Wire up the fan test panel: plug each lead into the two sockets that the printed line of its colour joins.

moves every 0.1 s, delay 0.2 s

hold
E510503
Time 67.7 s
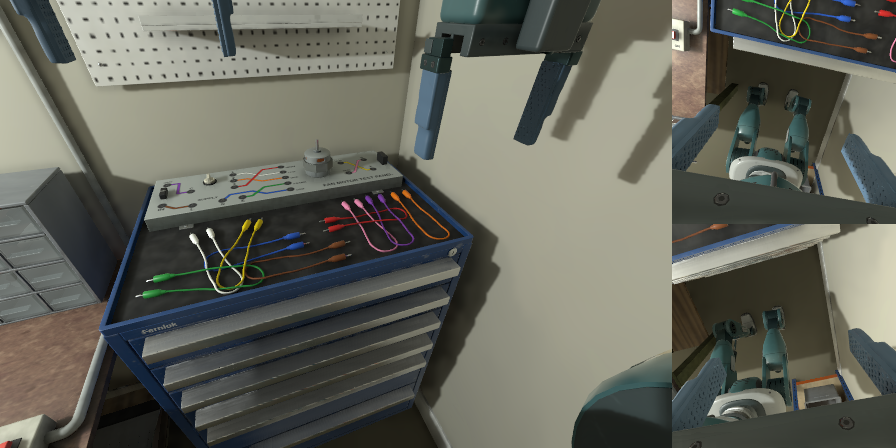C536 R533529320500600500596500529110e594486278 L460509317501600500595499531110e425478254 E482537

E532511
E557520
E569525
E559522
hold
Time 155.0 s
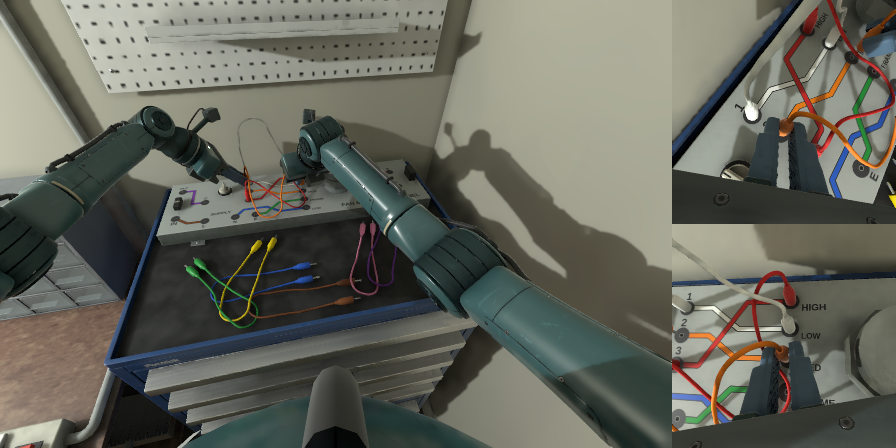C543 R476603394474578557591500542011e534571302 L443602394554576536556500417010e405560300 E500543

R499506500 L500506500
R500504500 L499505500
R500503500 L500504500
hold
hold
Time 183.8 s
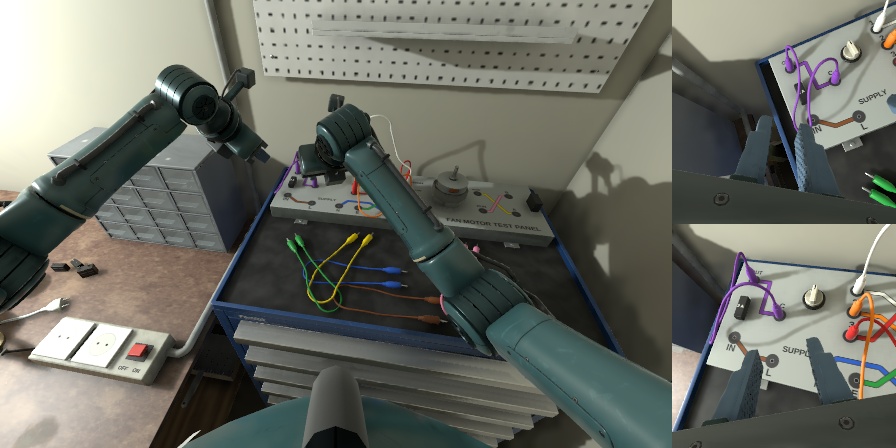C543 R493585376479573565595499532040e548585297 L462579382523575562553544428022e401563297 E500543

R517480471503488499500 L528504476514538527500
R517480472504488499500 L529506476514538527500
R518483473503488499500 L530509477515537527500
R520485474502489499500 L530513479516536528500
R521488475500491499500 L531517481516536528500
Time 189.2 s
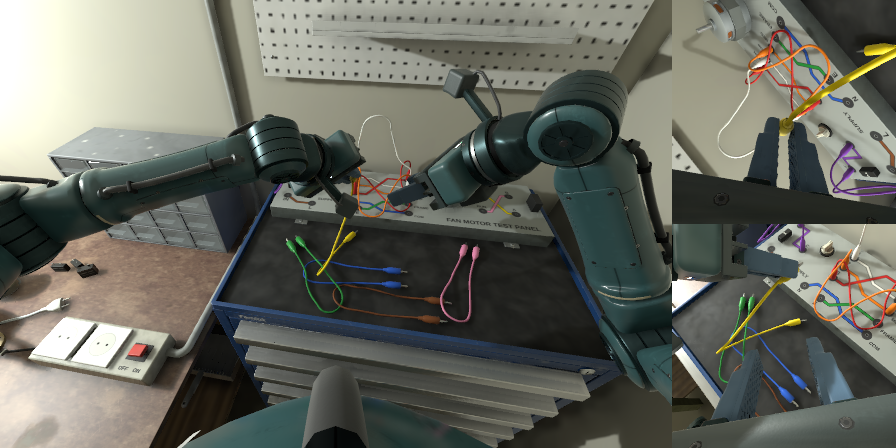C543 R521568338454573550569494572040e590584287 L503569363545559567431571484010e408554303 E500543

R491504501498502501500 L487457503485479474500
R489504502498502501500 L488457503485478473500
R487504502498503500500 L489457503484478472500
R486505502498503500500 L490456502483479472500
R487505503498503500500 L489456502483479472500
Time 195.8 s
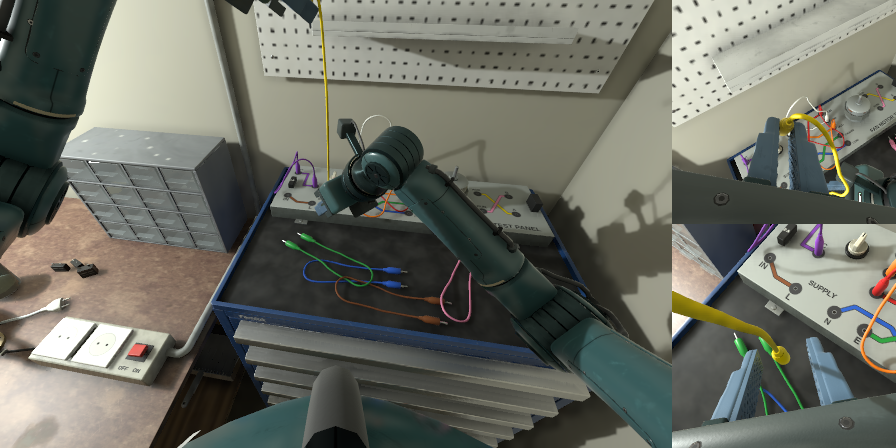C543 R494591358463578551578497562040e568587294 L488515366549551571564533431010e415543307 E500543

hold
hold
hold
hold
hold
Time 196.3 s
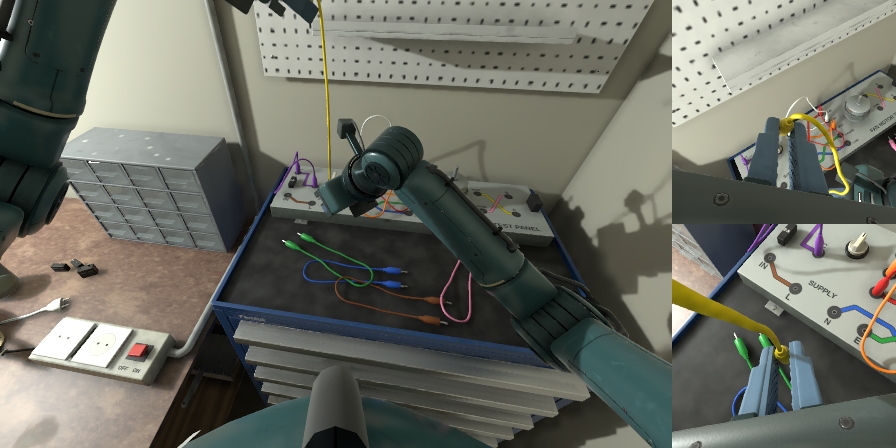C543 R494591358463578551578497562010e568587294 L488515366549551571564533431010e415543307 E500543

hold
R500497501500501500500 L495506502497497500500
R499495503501503501500 L488514505494493499500
R499491507502505501500 L478526510490487499500
R498488509502507501500 L470536514486482499500
R498484511503508502500 L465541516485478498500e491509496
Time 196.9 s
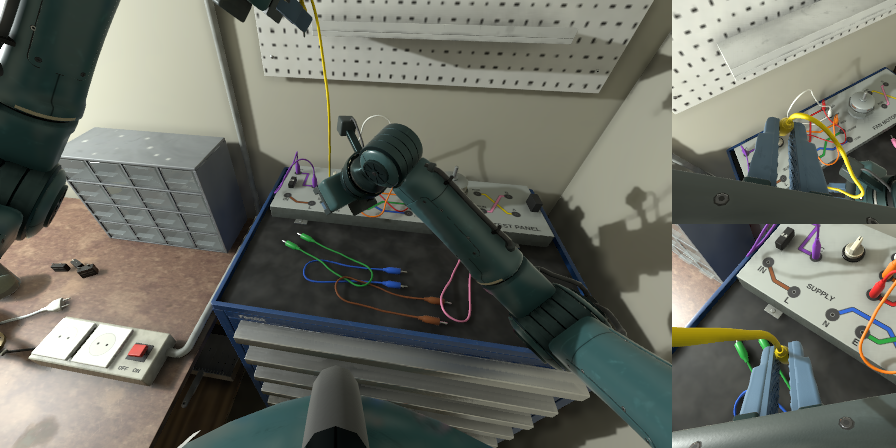C543 R493589359464577553581497559010e566587295 L483520368542557571571527435010e414544306 E500543

R498484512503509502500 L463544517486476498500e489509495
R497484514503509502500 L461544516487474498500e491512495
R495486516502509502500 L460544516489473498500e494513496
R492489520500509501500 L461542515491471496500
R491492524498508501500 L460542515492470495500
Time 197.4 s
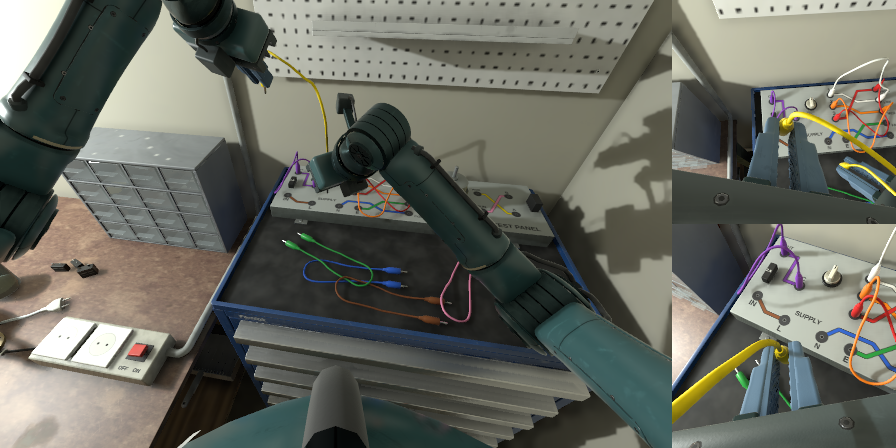C543 R491580367472573562590497544010e561583298 L462545377511574567596510473010e409550304 E500543

R489494527498508501500 L459541515493469495500
R488495528497509500500 L459540514495469496500
R487495527497509500500 L462538513498470496500
R488495525498507500500 L464534512500473497500
R492496519499505500500 L473526509501479498500
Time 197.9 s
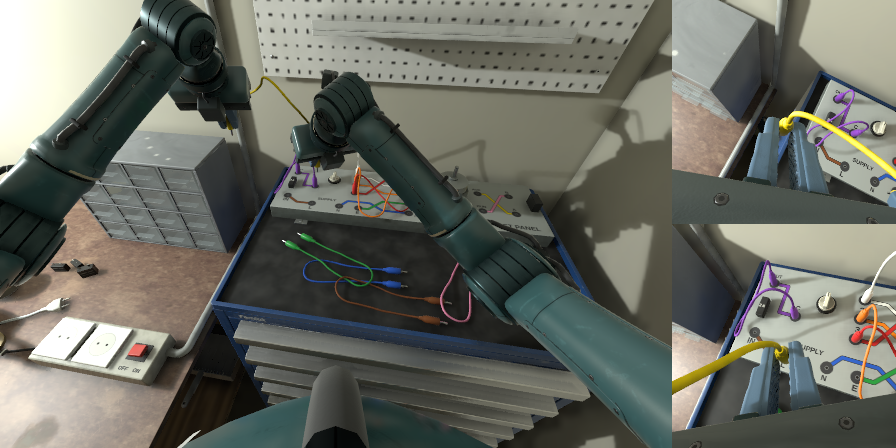C543 R485578381482576562596499529010e548573304 L441566385483580558596501527010e408558302 E500543

R495497512499504500500 L483517506501486499500
R498499505 L492507503501493500500
L498502501500498500500
L500500500
hold
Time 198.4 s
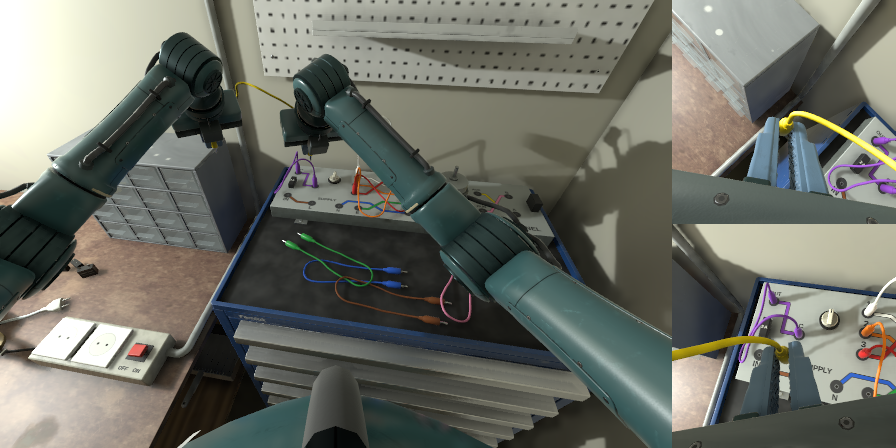C543 R483577385485577562597499525010e542567306 L434573387474580554590499544010e409561302 E500543

B500500499
B500500493
R500500500 B500499482
B500498469
B501497456
B501496445
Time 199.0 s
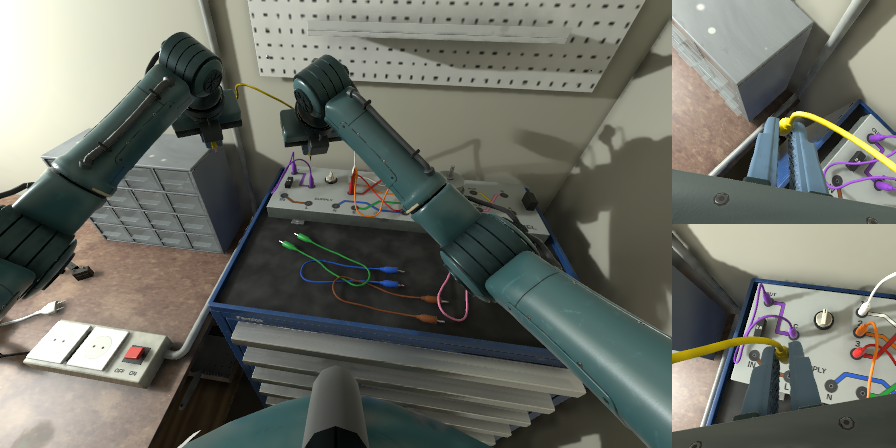C543 R483577385485577562597499525010e544567305 L434573387474580554590499544010e411561303 E500543

B501496436
B500496429
B500496424
B500495422
B501495422
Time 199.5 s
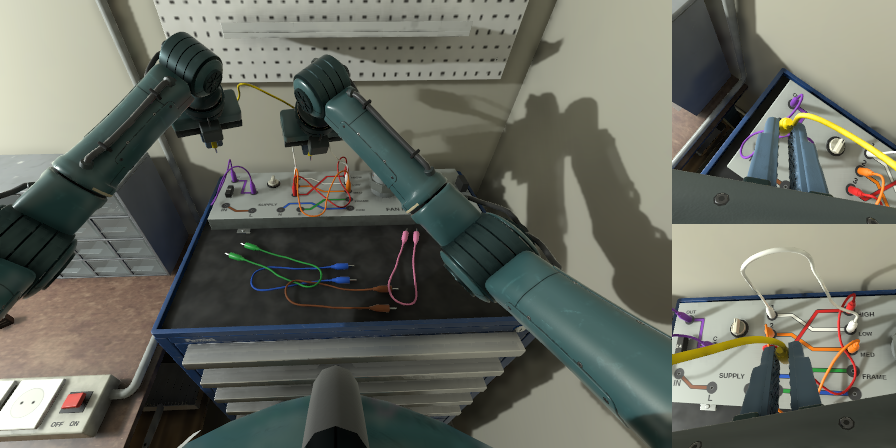C543 R483577385485577562597499525010e545567304 L434573387474580554590500544010e412561304 E500543

B501495424
B501496428
B500496436
B500497445
B500497455
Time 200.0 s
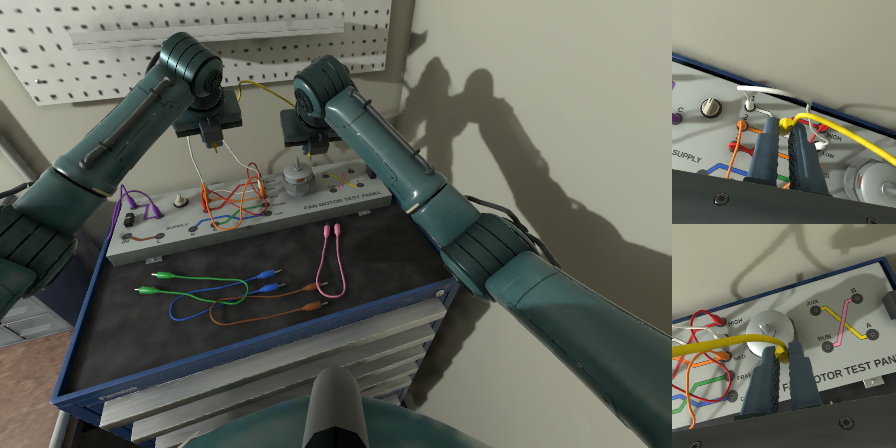C543 R483577385484577562597500525010e542567305 L434573387474580554590500544010e409561302 E500543

B501498467
B501499481
hold
hold
hold
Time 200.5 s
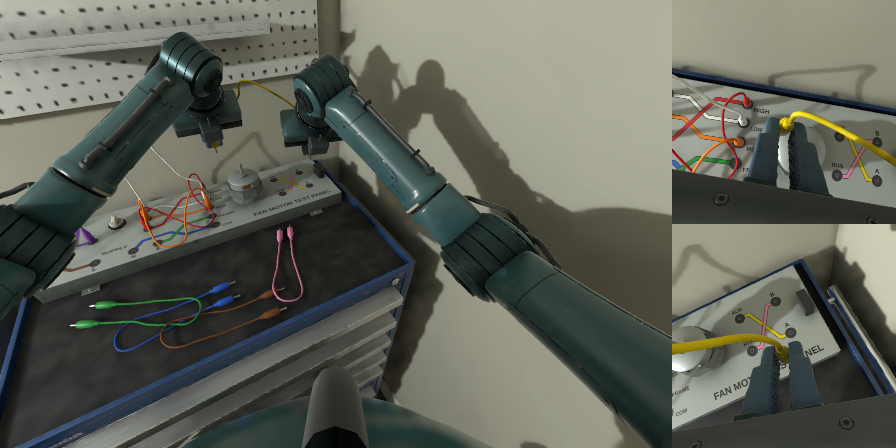C543 R483577385484577562597500525010e542567305 L434573387474580554590500544010e409561302 E500543

hold
hold
hold
hold
R499505504
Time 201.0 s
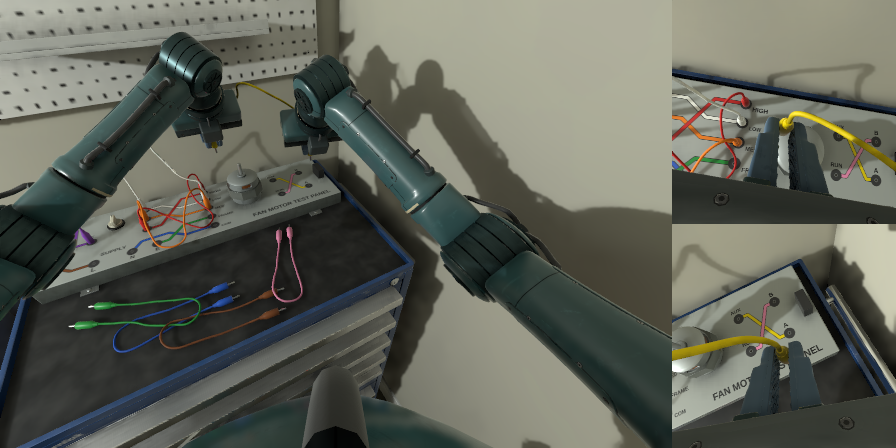C543 R483577385485577562597499525010e542567306 L434573387474580554590499544010e409561302 E500543

R497512510
R495522518
R493529524
R493534527
R493534525
R496530518
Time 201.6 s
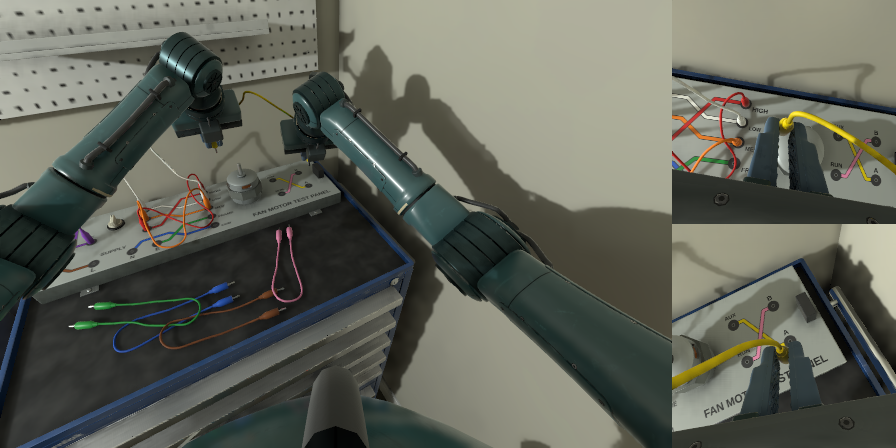C543 R480589395485577561597499525010e536565305 L434573387474580554590500544010e409561302 E500543

R497525510
R499518505
R499512501
R500506500
hold
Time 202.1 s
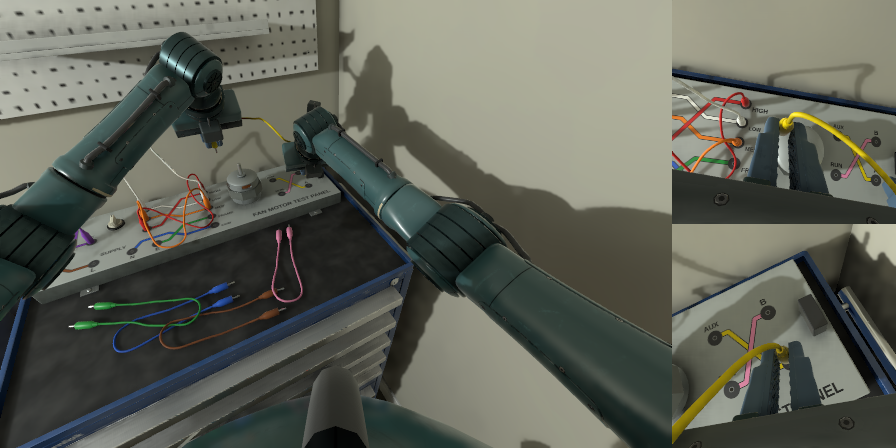C543 R479601400485577562597499525010e530563304 L434573387474580554590499544010e409561302 E500543

hold
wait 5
R500501501
R500502501
R500504500
R500506500
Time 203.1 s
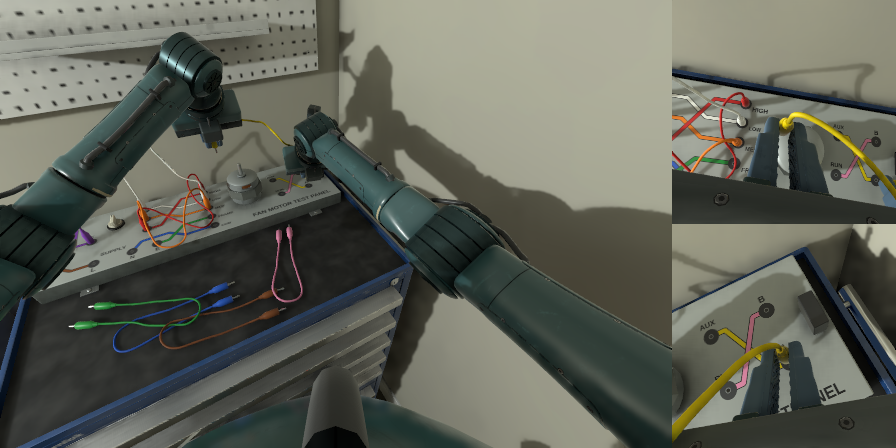C543 R479601400485577562597499525010e530563304 L434573387474580554590500544010e409561302 E500543

R500507500
R500506500
R500505500
R500505500
hold
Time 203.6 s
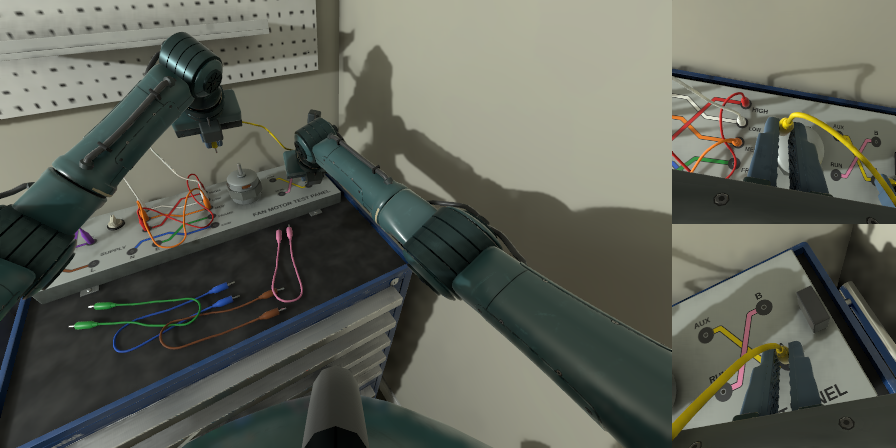C543 R479604400485577562597499525010e529563304 L434573387474580554590499544010e409561302 E500543

hold
R500502500
R500499500
R500495500
R499493500
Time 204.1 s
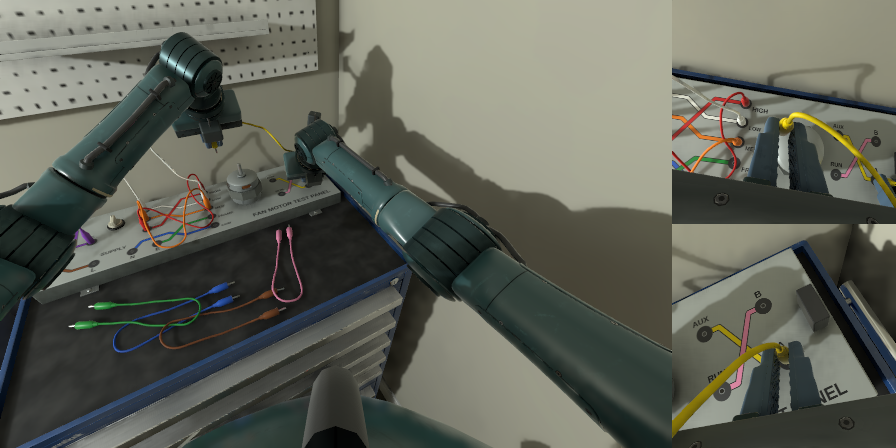C543 R479604400485577562597499525010e529563304 L434573387474580554590500544010e409561302 E500543

R500495500
hold
hold
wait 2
R500501501
R500502501
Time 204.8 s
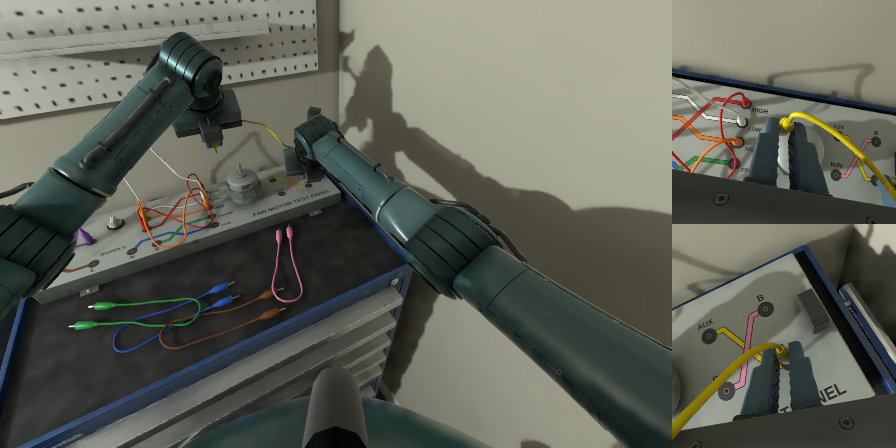C543 R479602400485577562597499525010e530563304 L434573387474580554590499544010e409561302 E500543

R500503501
R500504501
R500506500
R500506500
R500507500
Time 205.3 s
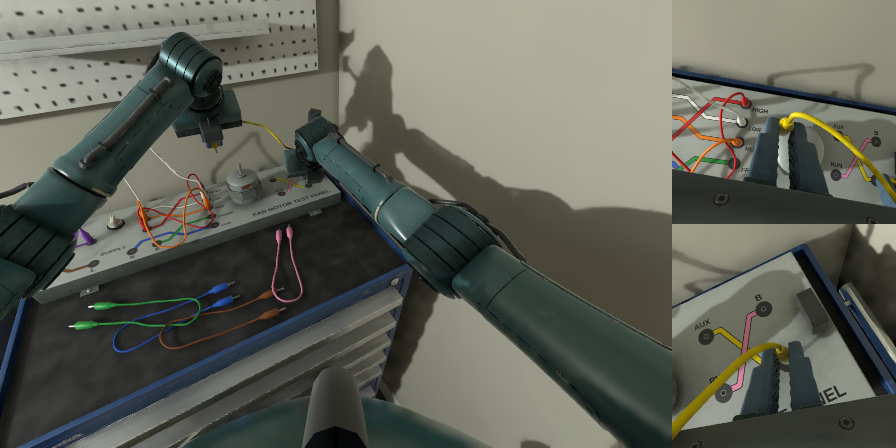C543 R479604401485577562597499525010e529563304 L434573387474580554590499544010e409561302 E500543

hold
hold
R500504500
R500501500
R500498500
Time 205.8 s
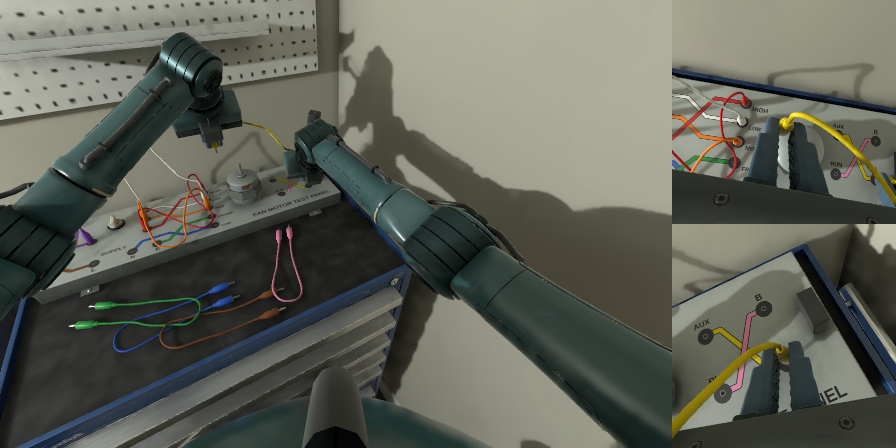C543 R479604401485577562597499525010e529563304 L434572387474580555590499544010e409561302 E500543

R500496500
R500495500
hold
hold
hold
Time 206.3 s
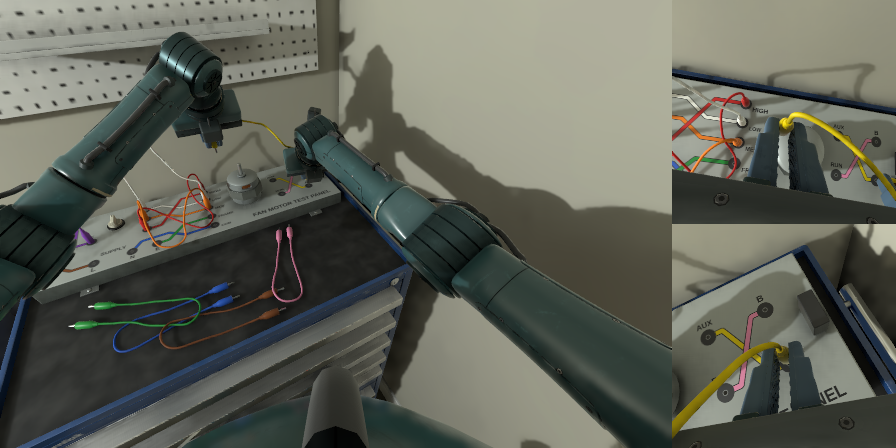C543 R479602401485577562597499525010e529562304 L434573387474580554590499544010e409561302 E500543

R501500499
R501501498
R501502498
R500503498
R500505499
R500506500
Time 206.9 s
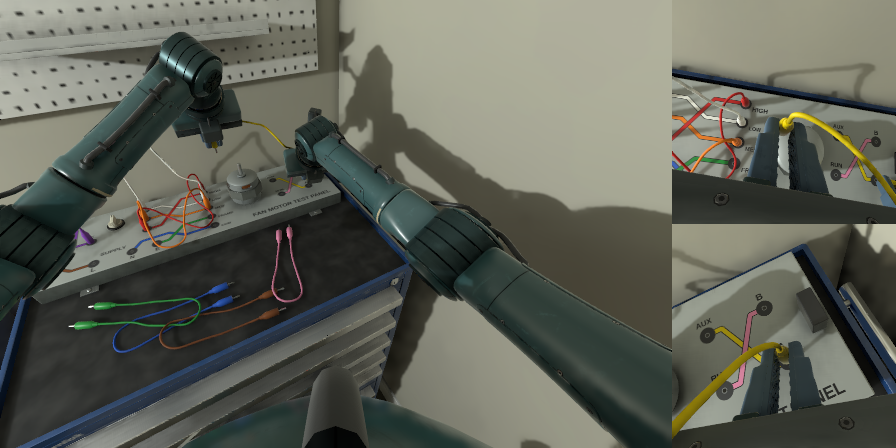C543 R479603400485577562597499525010e530564304 L434573387474580554590499544010e409561302 E500543

R500506500
R500506500
R501505499
hold
hold
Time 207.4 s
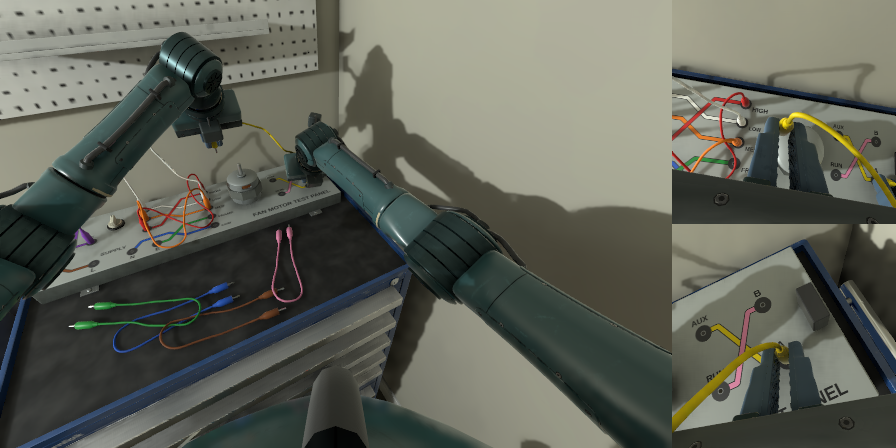C543 R479605400484577562597499525010e530565303 L434573387474580554590499544010e409561302 E500543

R501506499
R500510500
R500513500497500499500
R501516500
R501517499496501499500
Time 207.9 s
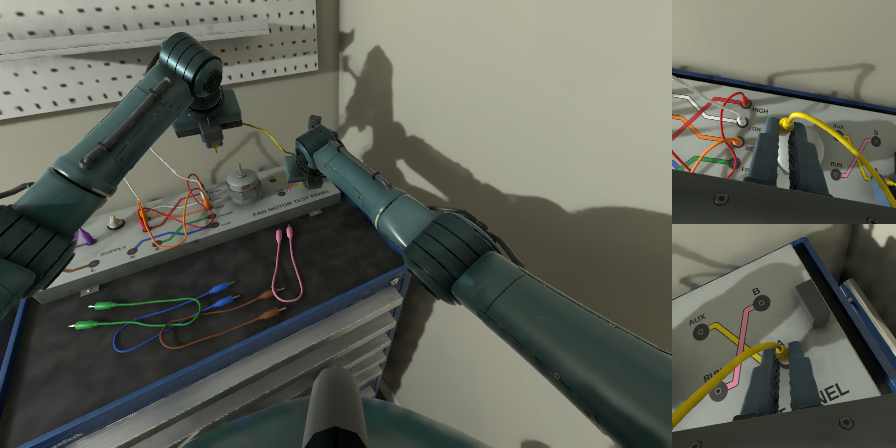C543 R479607401485577562597499525010e528564304 L434572387474580555590499544010e409561302 E500543

R501516499
R501515499497500500500
R501512499
R501506500499500500500
R501501500500500500500
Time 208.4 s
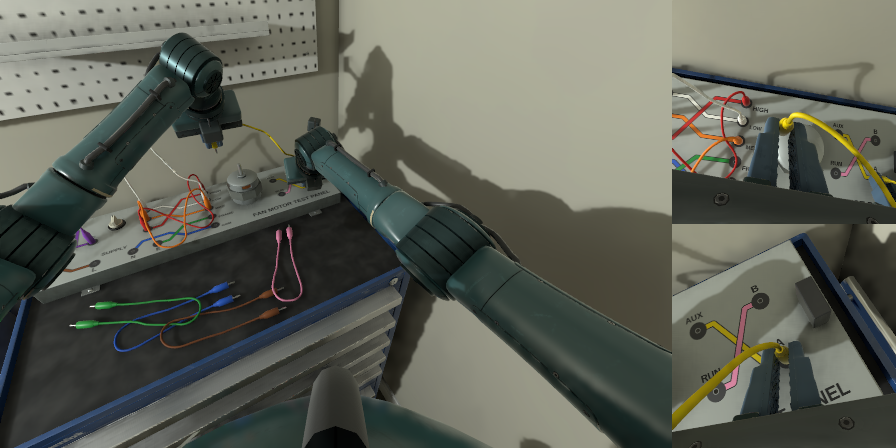C543 R479607401485577562597499525010e528563304 L434572387474580555590499544010e409561302 E500543

R501499500
hold
hold
hold
R500499500500500500512
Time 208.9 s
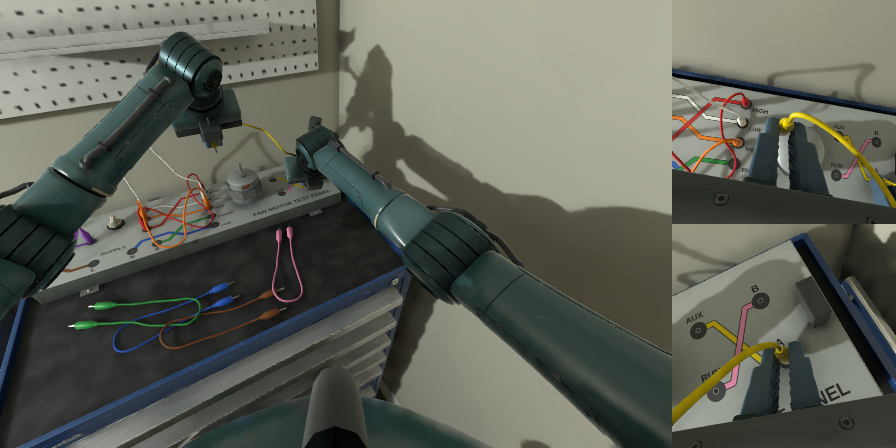C543 R479607400484577562597499525010e529564303 L434572387474580554590499544010e409561302 E500543

hold
hold
hold
R500500499
R501496497
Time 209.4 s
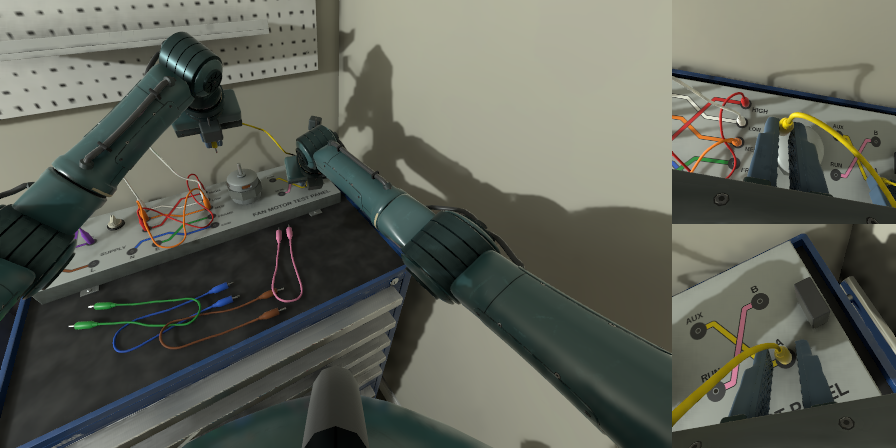C543 R479607400484577562597499525022e529564303 L434573387474580554590499544010e409561302 E500543

R502491493
R503482487
R505477481e522514501
R506474475500501500500 L503502502
R507477468500502500500 L506505505500499500500
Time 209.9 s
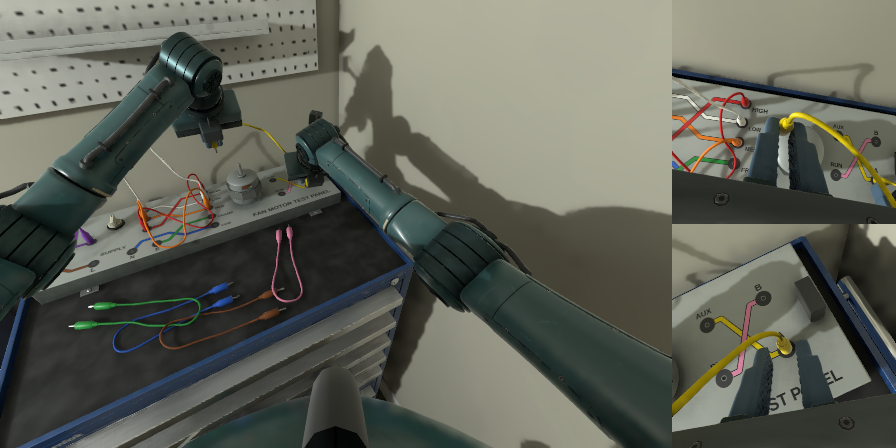C543 R481600395485577562597499525022e536570303 L434573387474580554590499544010e409561302 E500543

R507483459500503500500 L512510510500497500500
R509489450499504500500 L518513514500496500500
R510493444499505500500 L522516517500496500500
R510495442499506500500 L525518520501496500500
R509496441499506500500e512521487 L528521523501494500500
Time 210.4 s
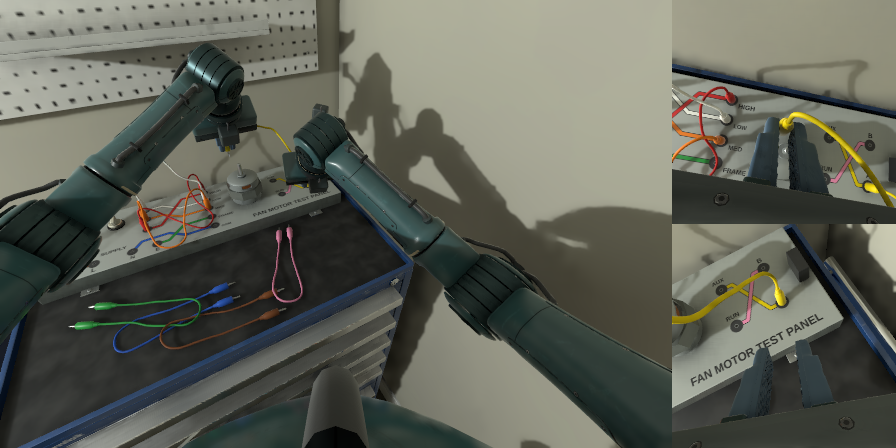C543 R485591372488577563598500519022e547582299 L441578393471580553588500548010e418561305 E500543

R509496443500505500500e510517489 L531524525501494500500
R508496451500504499500 L529528524501495500500
R506497462499504499500 L524530520501496500500
R503498478 L513529512500497500500
R501500490 L506526505
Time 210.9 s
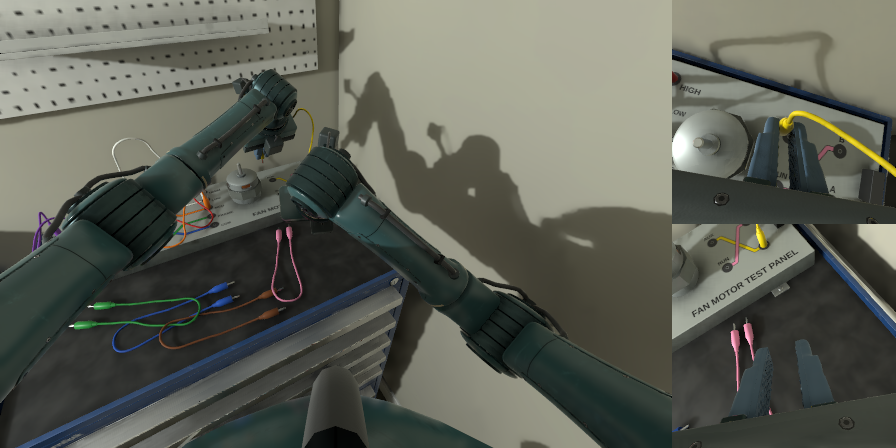C543 R489588345494577564599499510022e551591293 L456593405466580550582499557010e442556309 E500543

R500500497 L501519502
L501512501
L500505500
hold
hold
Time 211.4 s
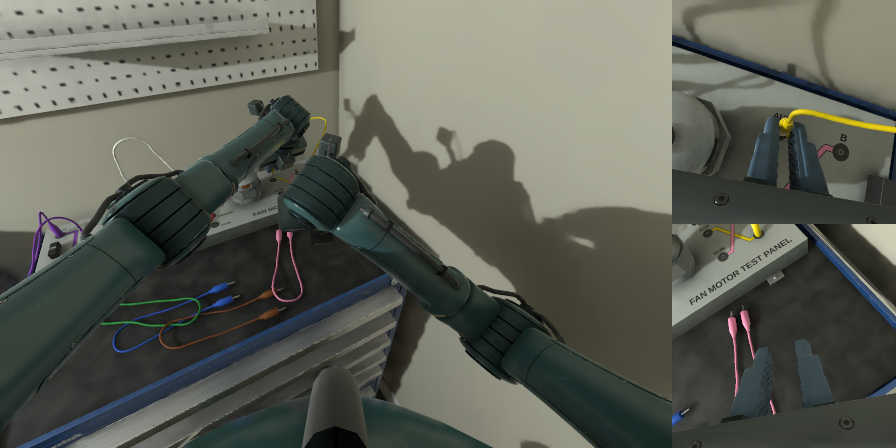C543 R490588343494577563599499510022e551591292 L457600406466580550582499558010e448557309 E500543

hold
L500500500
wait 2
L500501500
L499502500
L499505500
L499506501
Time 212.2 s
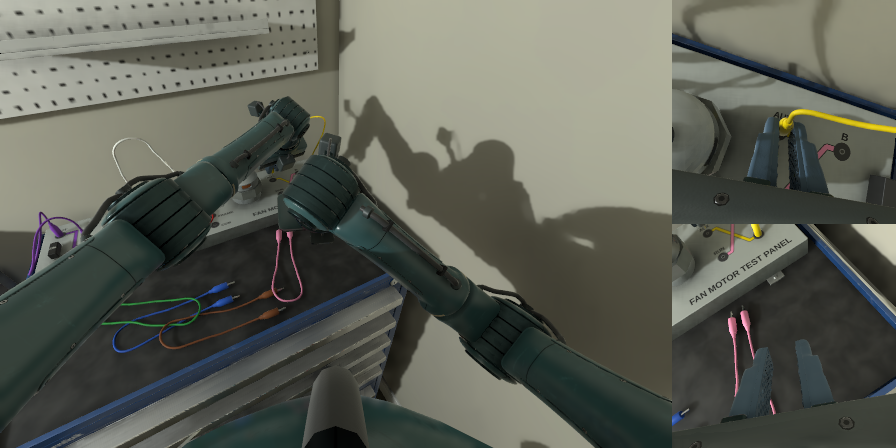C543 R489588343494577563599499510022e551591292 L457600406466580550582499558010e447557309 E500543

L499506500
L500505500
L500506500
L500505500
L500503500
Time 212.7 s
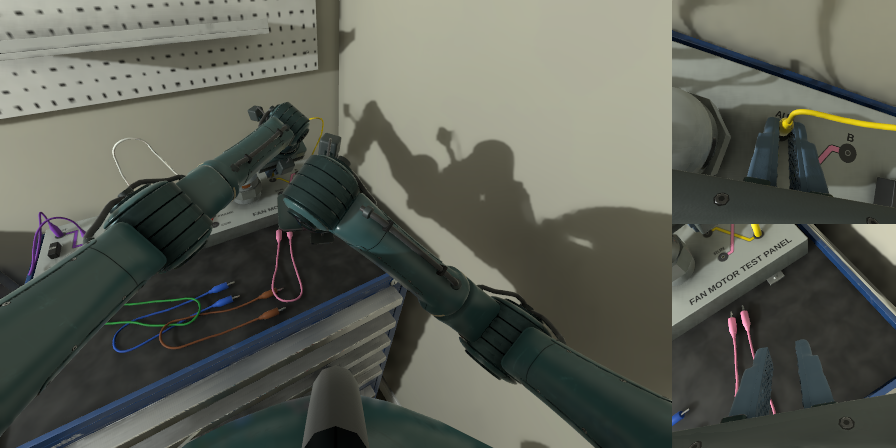C543 R489588343494577563599499510022e551591292 L456603406466580550582499558010e448558309 E500543

L500503500500500500500
hold
hold
L500506500
L500510500499500499500
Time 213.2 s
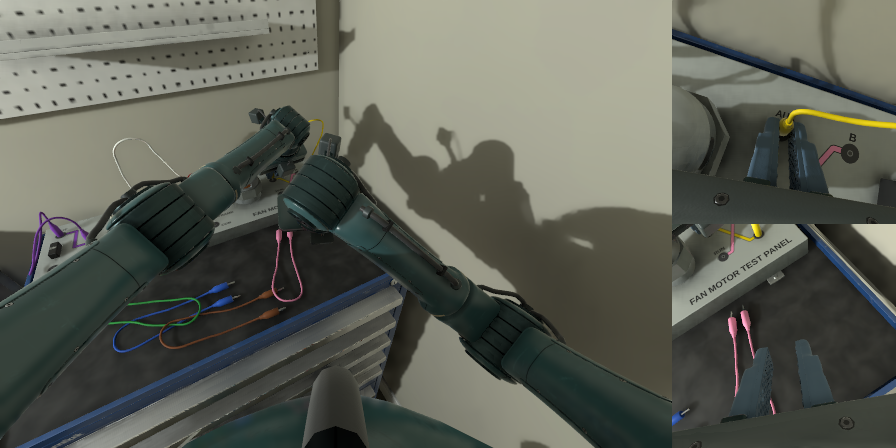C543 R489588343494577563599499510022e551591292 L456604406465579550582499558010e448558309 E500543

L501513500
L501516500498500498500
L500518499497500498500
L500515499
L500514499
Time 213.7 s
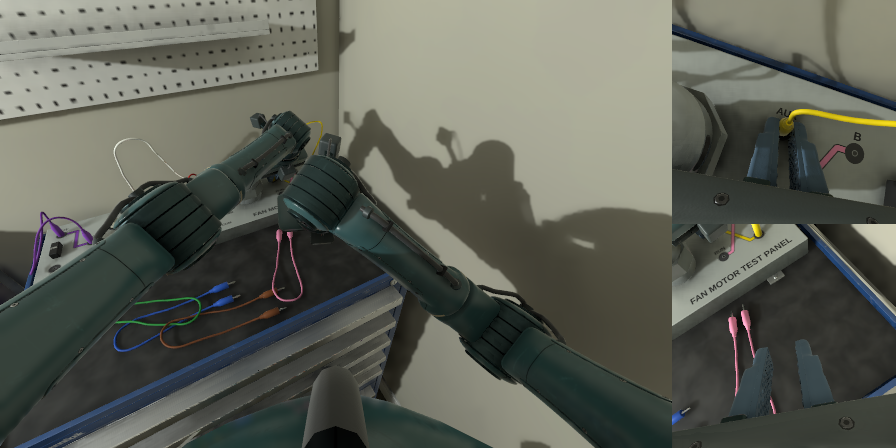C543 R489588344494577564599499510022e551591293 L456606407465579550582499558010e451558309 E500543

L500511499
L500505500499500499500
R500501502 L500500500
L500499500500500500500
hold
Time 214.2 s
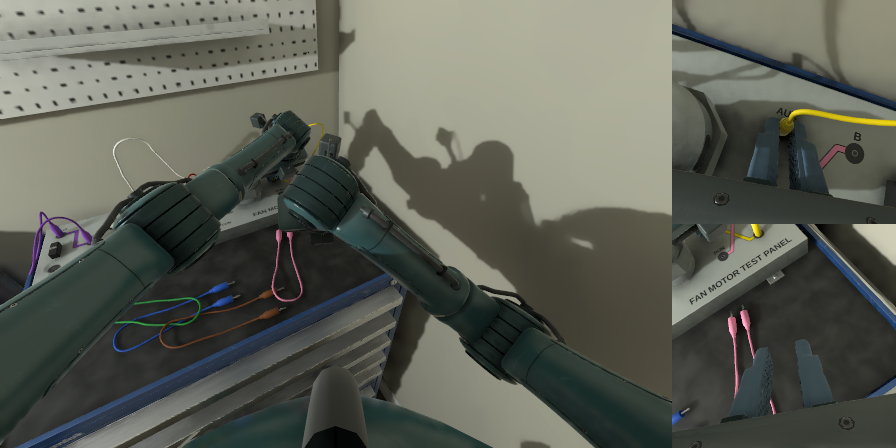C543 R490588343495577563599499510022e551591292 L456606406465580549582500558010e450558308 E500543

hold
hold
R500500500500500500504 L500498500500500500512
hold
L500499500
hold
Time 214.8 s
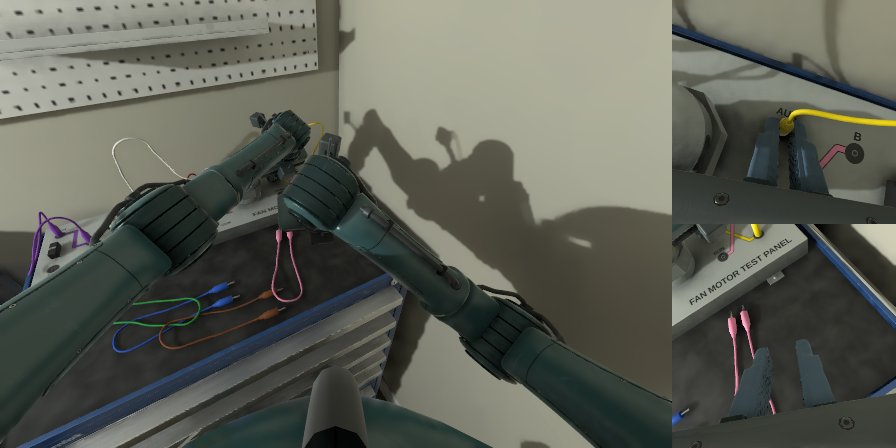C543 R490588343494577563599499510026e551591292 L456606406465579550582500558021e449559308 E500543

R500501500 L501501500
R499503497 L503499496
R498506494 L506497491
R497511490 L510495483
R496515487 L514494477e478516496
